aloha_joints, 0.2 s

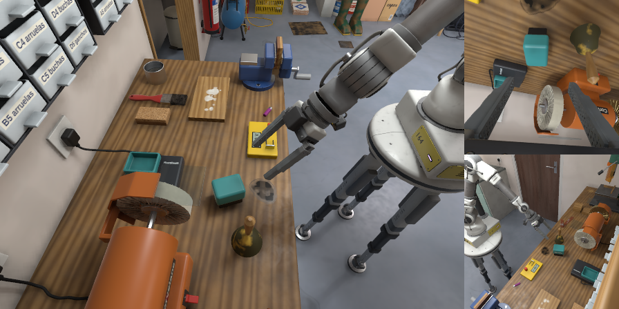R joints -38 22 -15 121 -31 0 40, 526 215 192, 60 18 -78, -29 96 0, 80. Torso joints 349. Camera 573 535 627, 5 -60 -80, -100 -8 0
[-0.666, 0.380, -0.263, 2.103, -0.536, 0.002, 0.695, 1.00, 0.349]

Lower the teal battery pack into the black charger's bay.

[-0.778, 0.584, -0.473, 2.098, -0.484, -0.341, 0.661, 1.00, 0.349]
